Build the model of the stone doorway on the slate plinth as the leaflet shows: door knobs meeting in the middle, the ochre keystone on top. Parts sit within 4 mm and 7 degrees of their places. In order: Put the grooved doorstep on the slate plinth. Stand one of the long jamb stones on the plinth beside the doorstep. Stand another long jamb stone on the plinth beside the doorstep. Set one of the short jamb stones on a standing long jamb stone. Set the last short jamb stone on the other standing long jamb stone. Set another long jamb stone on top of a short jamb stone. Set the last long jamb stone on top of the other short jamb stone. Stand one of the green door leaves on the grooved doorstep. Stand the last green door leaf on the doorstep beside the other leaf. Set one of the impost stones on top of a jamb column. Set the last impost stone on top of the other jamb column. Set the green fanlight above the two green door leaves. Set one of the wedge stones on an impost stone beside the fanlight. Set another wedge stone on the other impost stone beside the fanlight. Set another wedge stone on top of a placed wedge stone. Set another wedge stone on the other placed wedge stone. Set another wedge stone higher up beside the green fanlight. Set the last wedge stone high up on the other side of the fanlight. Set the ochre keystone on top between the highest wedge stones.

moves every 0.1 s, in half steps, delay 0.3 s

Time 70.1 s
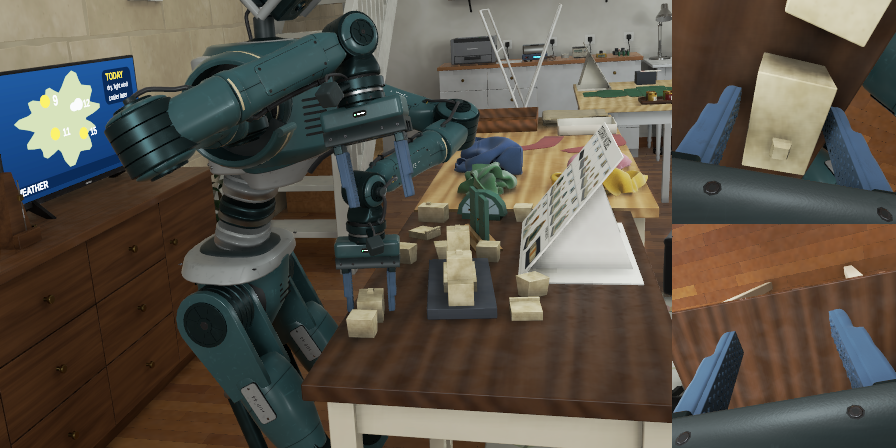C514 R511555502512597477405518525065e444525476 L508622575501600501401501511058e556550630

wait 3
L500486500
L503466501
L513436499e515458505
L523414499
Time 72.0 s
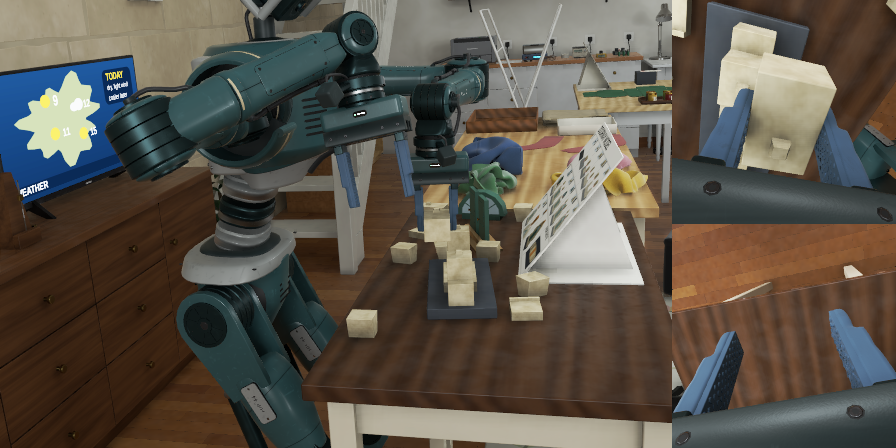C514 R511555502512597477405518525065e444525476 L541587575500600502401500513044e565530645

hold
hold
L499510498e500500500
L499524498e499508498
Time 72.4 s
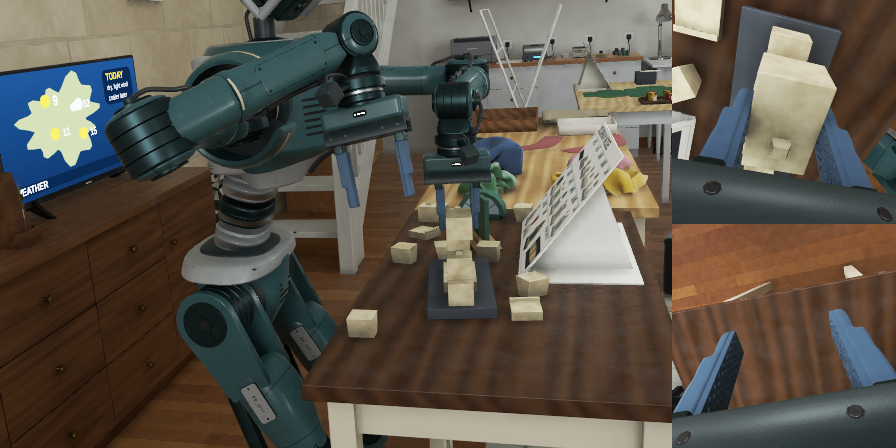C514 R511555502512597477405518525065e444525476 L548587575501600502401501514044e565530647

L500532500e499512498
L498532501499500503500
L498526501
L500520500
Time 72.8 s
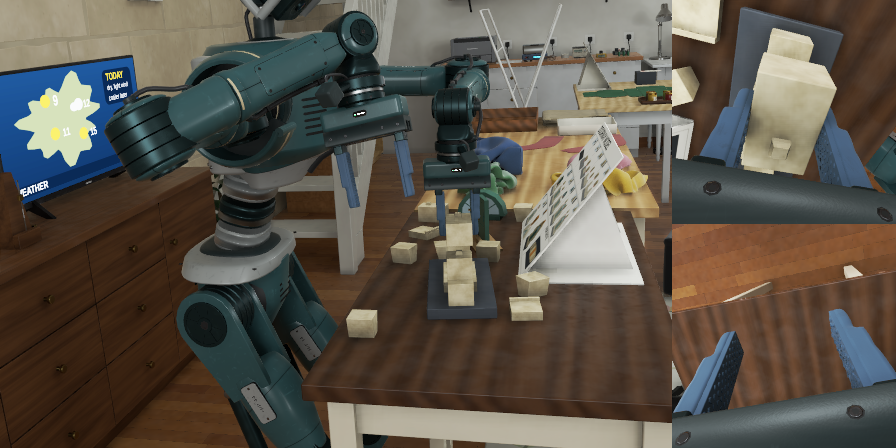C514 R511556502512597478405518525065e444525476 L548591574501600502401501514044e565531647

L500514500
L500510500
hold
hold
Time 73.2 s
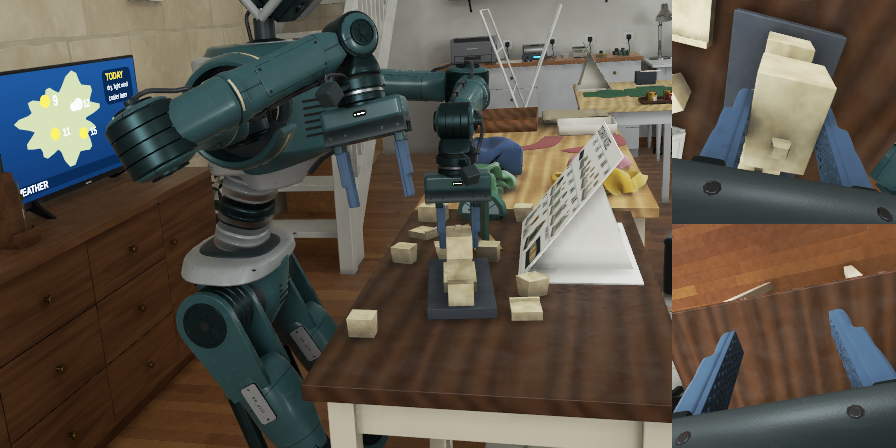C514 R511555502512597477405518525065e444525476 L548596575500600501401500514044e565534647

hold
L500500500500500500522
hold
hold
hold
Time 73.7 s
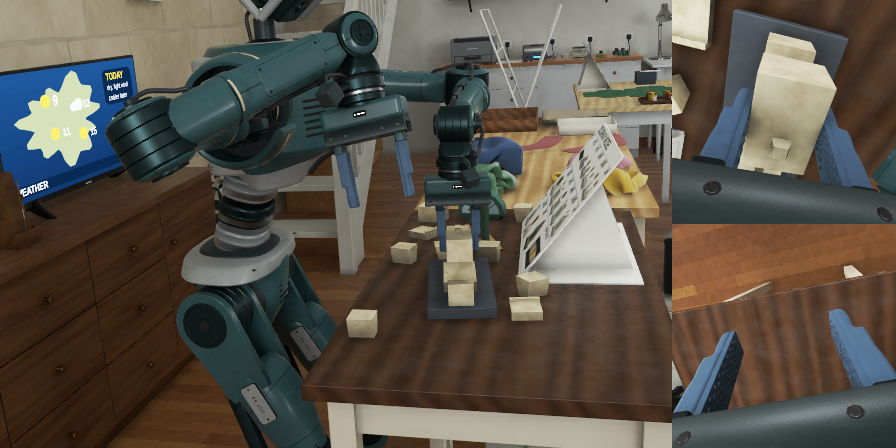C514 R511556502512597477405518525065e444525476 L548597575500600501401500514044e565535647

hold
hold
L500490500
L500472500
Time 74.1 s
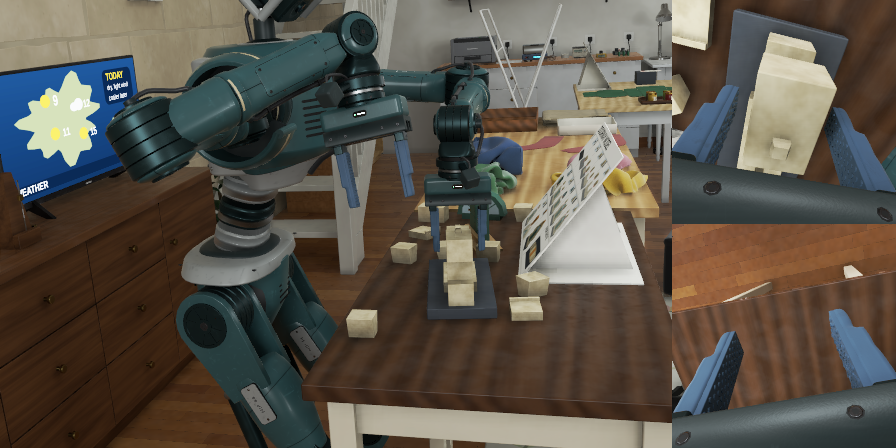C514 R511556502512597477405518525065e444525476 L548597575500600501401500514066e565535647

L500444504
L501418513500502500500
L503422540500504500526
L505454580500504500500e509470578
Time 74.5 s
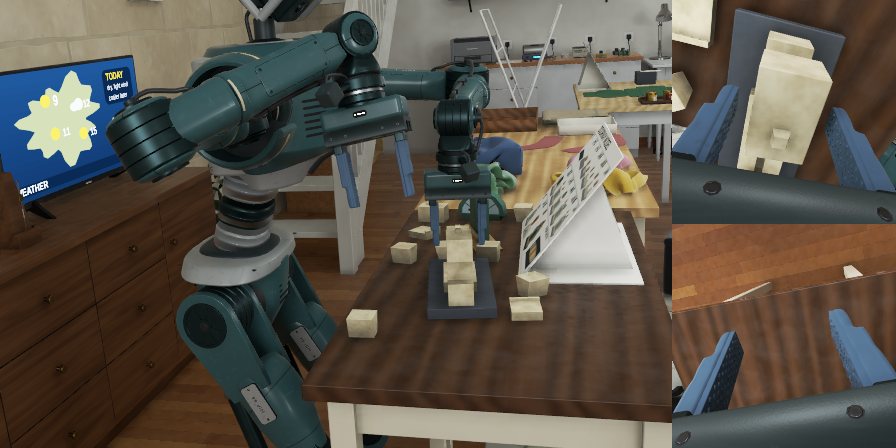C514 R511556502512597477405518525065e444525476 L548593575500600501401500514066e565533647

L506486607500504500500
L507498616500506500500
L507502616500506500500
L507502616502506499500
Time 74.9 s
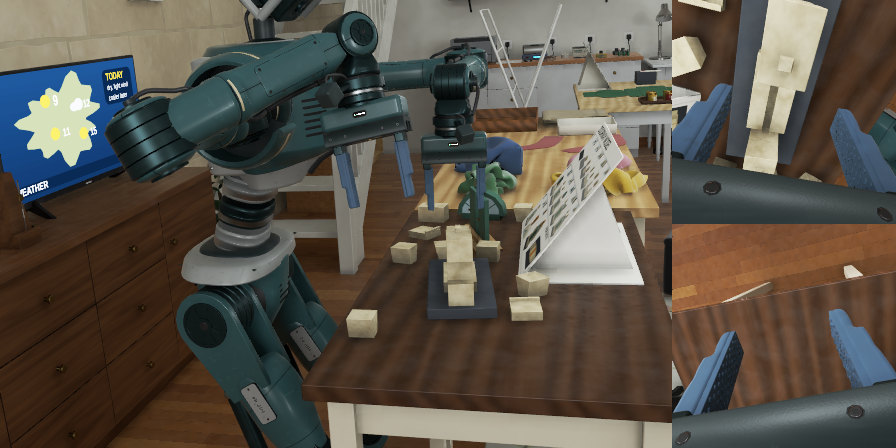C514 R511555502513597478405518525065e444525476 L548580586500600501401500516079e567526656

L507502617502506499500
L507502617501506502500e455498625
L506502618501506502500
L505502616502506499500
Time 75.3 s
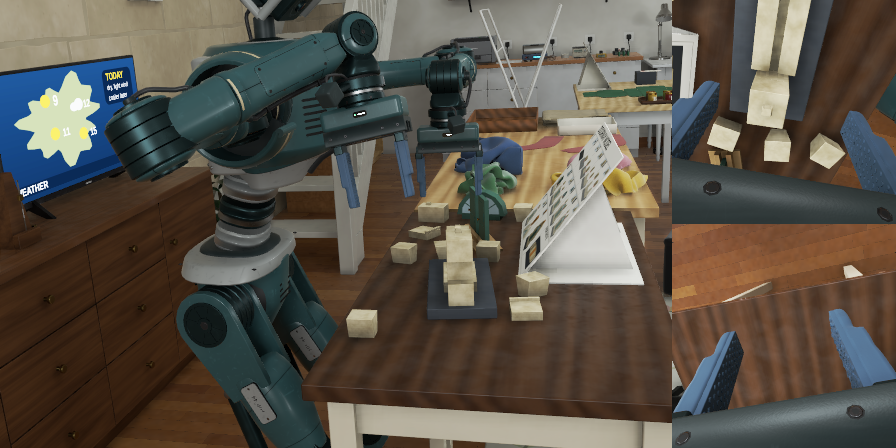C514 R511556502512597478405518525065e444525476 L550580610501600501402500520092e565526681

L507502616502506499500
L508500613502506499500
L506500614502506499500
L507500616502506499500
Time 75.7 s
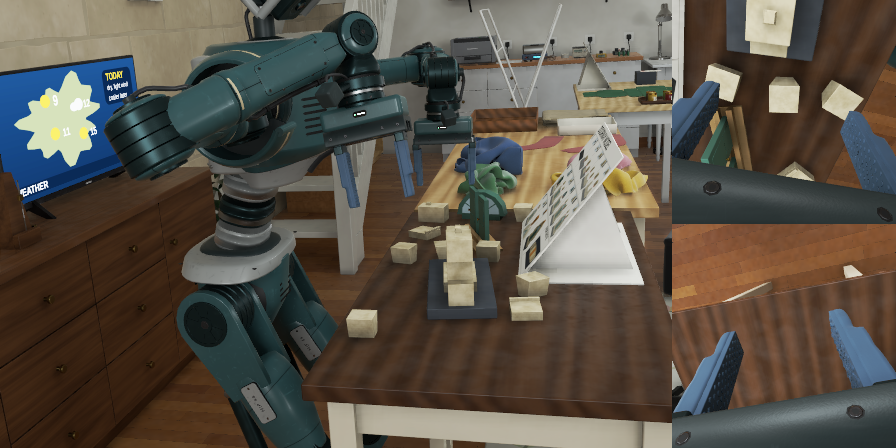C514 R511556502512597478405518525065e444525476 L551580635500600500403500525092e553526707

L507502616501506502500
L507502617501506502500
L507506616502506499500
L508514613502506499500e393500533
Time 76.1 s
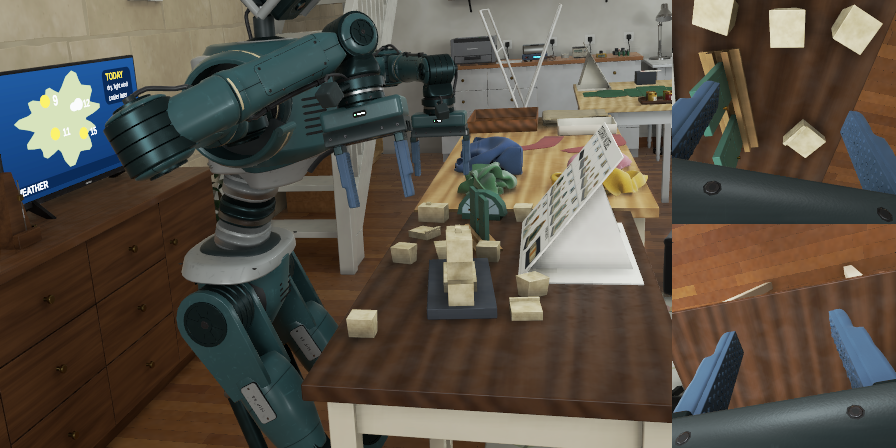C514 R511556502512597478405518525065e444525476 L552580659500600500404500529092e531527728

L508524613502506499500e402502523
L506534609502506499500e415502514
L506544607502506499500e430500508
L506552603500506500500
